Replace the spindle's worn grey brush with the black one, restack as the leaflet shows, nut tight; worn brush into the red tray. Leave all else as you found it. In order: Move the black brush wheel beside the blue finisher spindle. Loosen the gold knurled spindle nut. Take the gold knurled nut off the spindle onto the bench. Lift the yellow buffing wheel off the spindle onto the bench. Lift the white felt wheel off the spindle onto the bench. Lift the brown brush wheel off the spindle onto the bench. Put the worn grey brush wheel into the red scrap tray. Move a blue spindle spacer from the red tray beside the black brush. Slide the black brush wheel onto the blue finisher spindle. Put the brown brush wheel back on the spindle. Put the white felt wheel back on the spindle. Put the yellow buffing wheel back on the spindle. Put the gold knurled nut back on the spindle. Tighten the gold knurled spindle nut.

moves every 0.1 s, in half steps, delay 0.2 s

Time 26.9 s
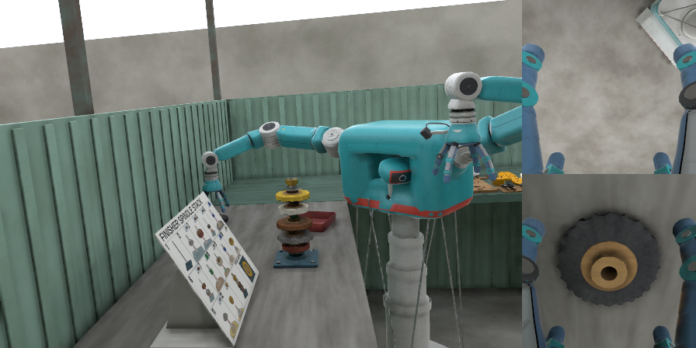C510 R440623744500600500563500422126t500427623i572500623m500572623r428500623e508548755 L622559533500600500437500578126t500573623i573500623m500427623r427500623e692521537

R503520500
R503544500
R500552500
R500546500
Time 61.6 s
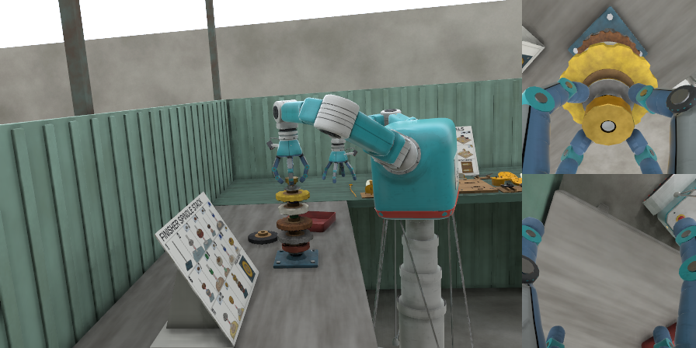C510 R583605774500600500458500409126t500427623i573500623m500572623r428500623e651544799 L519569609500600500529500596048t500531623i531500623m500469623r469500623e546519542

L501498499500616500500
L500498500501618501500e500500500
L500498500501618501500
L503496500500618500500
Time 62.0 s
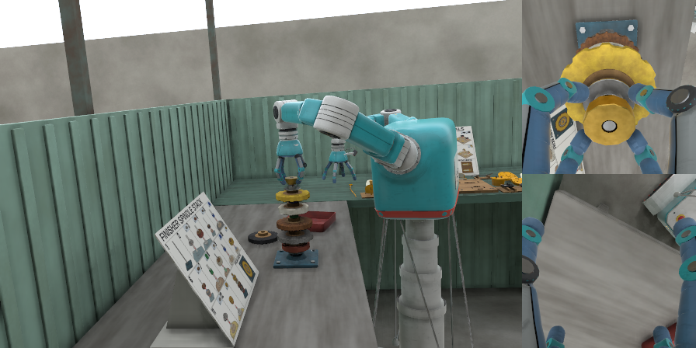C510 R583605774500600500458500409126t500427623i573500623m500572623r428500623e651544799 L519569609500600500592500538048t500531623i531500623m500469623r469500623e546520542

L503498500501618499500
L500498500501618499500
L501498499501616501500e503498500
L501498499501608501500
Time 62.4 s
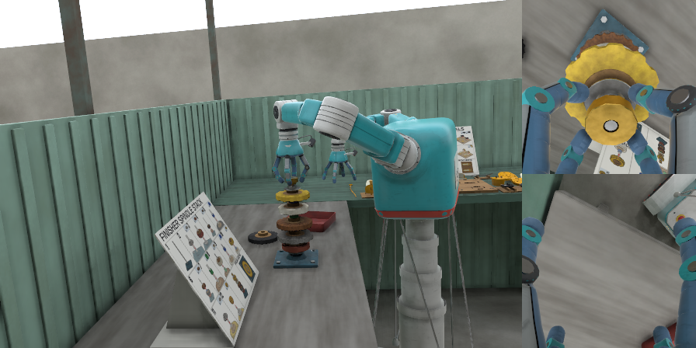C510 R583605774500600500458500409126t500427623i573500623m500572623r428500623e651544799 L519569609500600500588500452048t500531623i531500623m500469623r469500623e546521542

L503496500500568500500
L501498499500526500500
L500498500
hold
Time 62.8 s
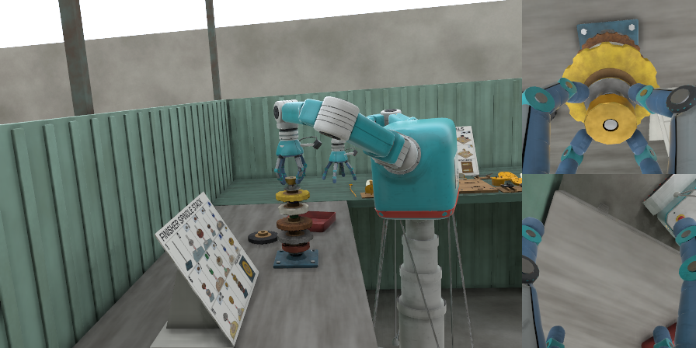C510 R583605774500600500458500409126t500427623i573500623m500572623r428500623e651544799 L519569608500600500552500415048t500531623i531500623m500469623r469500623e546521542

Lt500496500i496500500m500504500r504500500
L501498499499498499500t500492500i492500500m500508500r508500500
L501498499499496499500t500493498i489500497m500511497r512500497
L499498499500492500500t500501500i497500500m500502500r503500500
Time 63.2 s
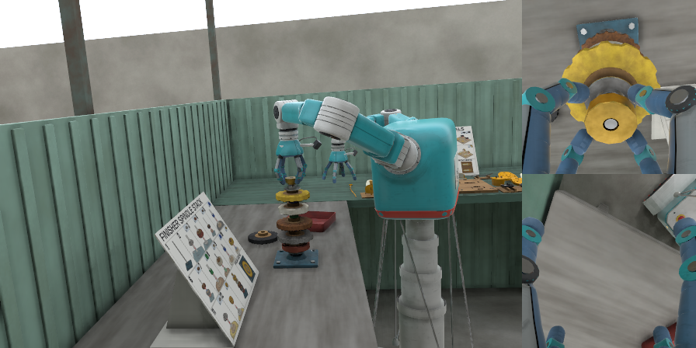C510 R583605774500600500458500409126t500427623i573500623m500572623r428500623e651544799 L519569608500600500552500415042t500527623i528500623m500472623r472500623e546521542

L499496499501482501500t500498499i497500499m500502499r504500499
L500496500500444500500t500486495i482500492m500517493r519500492
L500498500500404500500t500475488i468500481m500531482r532500482
L500498500499386501500t500472484i463500475m500536476r536500475
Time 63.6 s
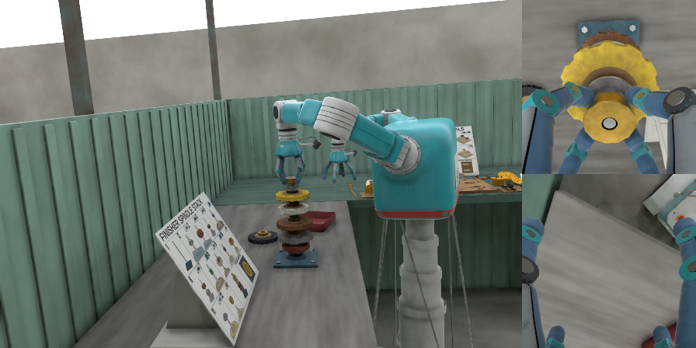C510 R583605774500600500458500409126t500427623i573500623m500572623r428500623e651544799 L519569608500600500569500428035t500525622i524500623m500477622r476500623e546521542

L500496500499382501500m500534477e504492501
L500496500500382500500i464500476r535500476
L500496500500382500500
L500496500500382500500
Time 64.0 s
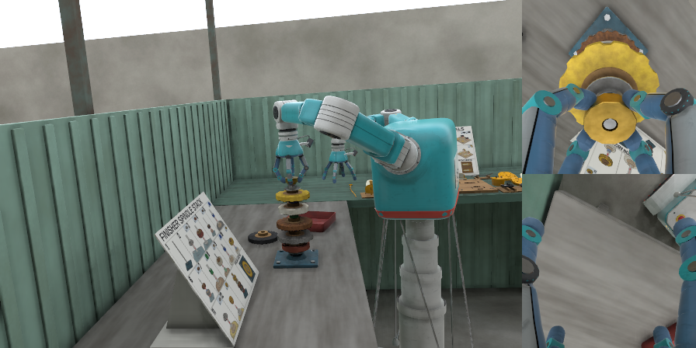C510 R583605774500600500458500409126t500427623i573500623m500572623r428500623e651544799 L519569608500600500600500506032t500524622i523500622m500478621r477500622e546520542

L501496501499382501500
L500496503499382501500e500492503
L500496503500382500500
L499496501500382500500
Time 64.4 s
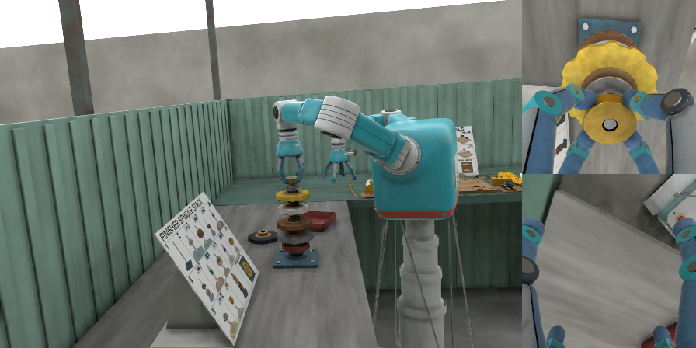C510 R583605774500600500458500409126t500427623i573500623m500572623r428500623e651544799 L519569608500600500559500581032t500524622i523500622m500478621r477500622e547520542

L499496501497382500500
L499496501497382500500
L499496501499382501500e503492503
L499496501499382501500
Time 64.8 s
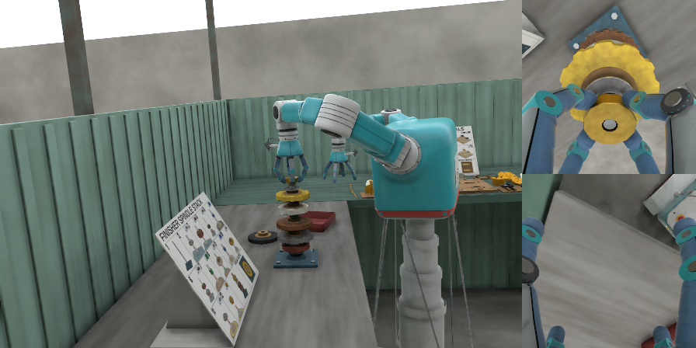C510 R583605774500600500458500409126t500427623i573500623m500572623r428500623e651544799 L519569608501600500475501597032t500524622i523500622m500478621r477500622e546519542

L499494501499382501500
L497496500500382500500
L497496500500380500500
L497496500499380501500e503492503
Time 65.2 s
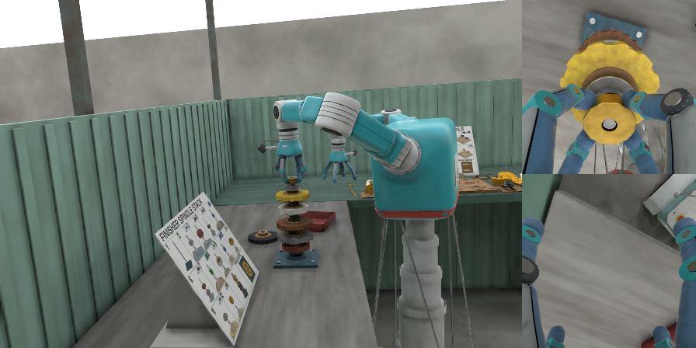C510 R583605774500600500458500409126t500427623i573500623m500572623r428500623e651544799 L519569608500600500409500542032t500523622i523500622m500478621r477500622e547519542

L497496500499382501500
L497494500499382501500
L497494500500382500500
L496496499500382500500
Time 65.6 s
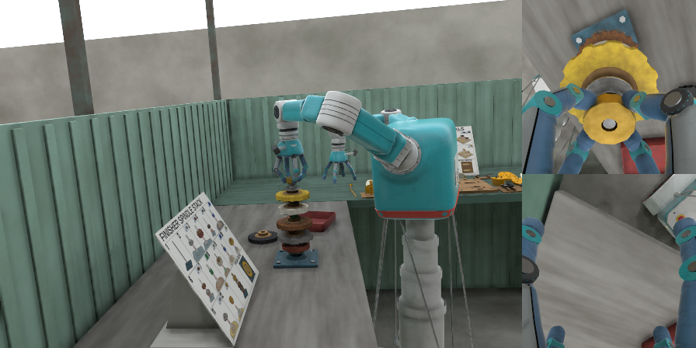C510 R583605774500600500458500409126t500427623i573500623m500572623r428500623e651544799 L519569608500600500410500456032t500524622i523500622m500478621r477500622e548518542

L497496497500382500500e503492503
L499494499500382500500
L499494499497390500500
L499496499500430500500
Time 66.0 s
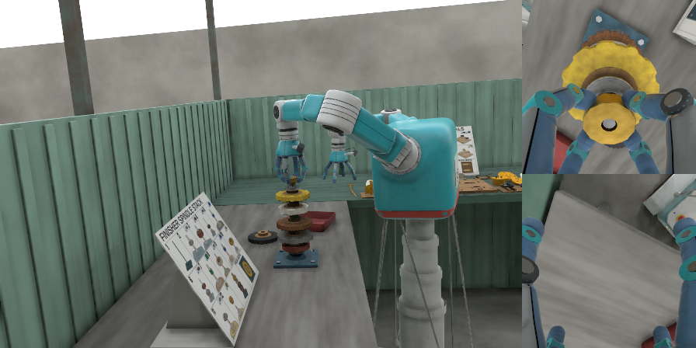C510 R583605774500600500458500409126t500427623i573500623m500572623r428500623e651544799 L519569609500600500477500403032t500524622i523500622m500478621r477500622e548517543

L499496499500474500500
hold
hold
L499496499500502500500t500480490i471500484m501527484r528500484
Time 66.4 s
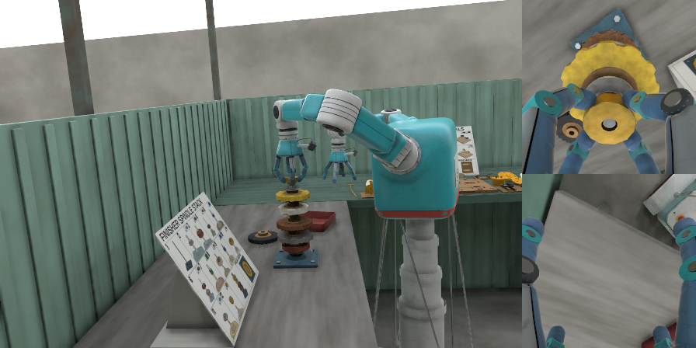C510 R583605774500600500458500409126t500427623i573500623m500572623r428500623e651544799 L519569609500600500509500400032t500524622i523500622m500478621r477500622e548516543

L500496500500504500500t500493497i489500496m500510496r510500496
L501496499500508500500t500501500i501500500m500499500r499500500
L501496499500520500500t500502500i502500500m500498500r498500500
L501496499500554500500t500503500i502500500m500497500r497500500
L501496499500590500500t500503500i502500500m500497500r497500500
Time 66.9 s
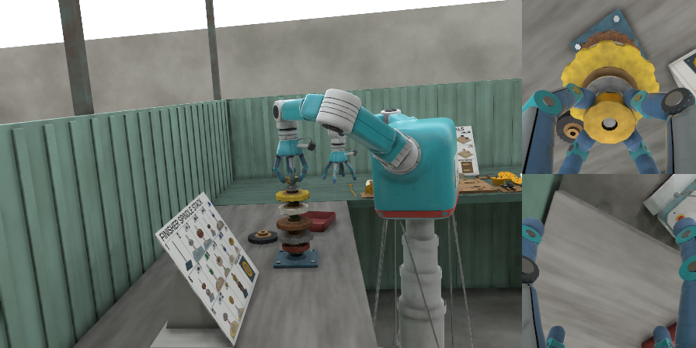C510 R583605774500600500458500409126t500427623i573500623m500572623r428500623e651544799 L519569609500600500504500400036t500526622i525500623m500476622r476500622e548517543

L501498499503606500500e503500500
L501498499503610500500
L503496500500610500500i502500500m500498500r498500500
L501498501500610500500t500501500i503500500m500497500r497500500
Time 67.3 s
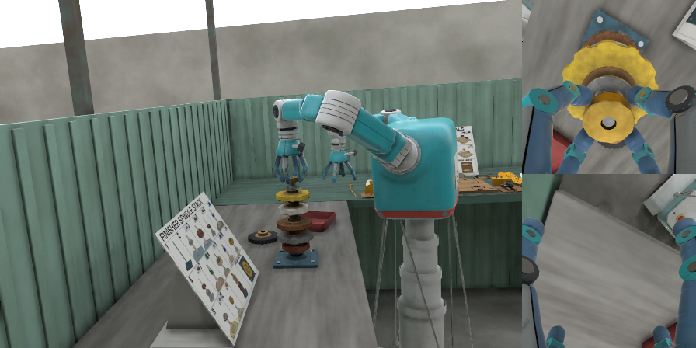C510 R583605774500600500458500409126t500427623i573500623m500572623r428500623e651544799 L519569608500600501442501419042t500529622i527500623m500473622r473500623e548517542

L500498500500610500500t500501501m500497501
L501498499501610499500t500501501
L503498500503610500500t500501501m500498501e501500499
L501496499503610500500t500501500i501500500
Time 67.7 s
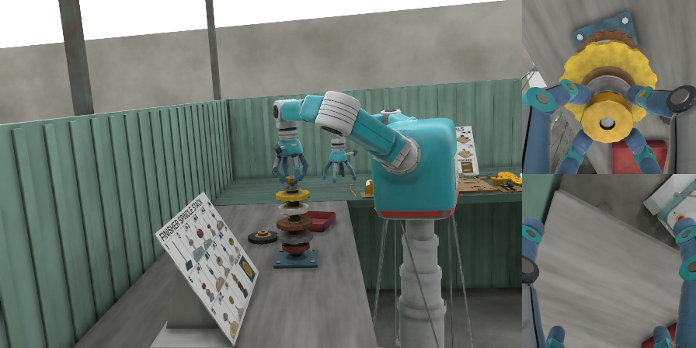C510 R583605774500600500458500409126t500427623i573500623m500572623r428500623e651544799 L519569609500600500401500488046t500530623i530500623m500470622r470500623e547518543

L501496499501610501500
L500498500500610500500
L500498500500610500500
L503498500500608500500e500500500
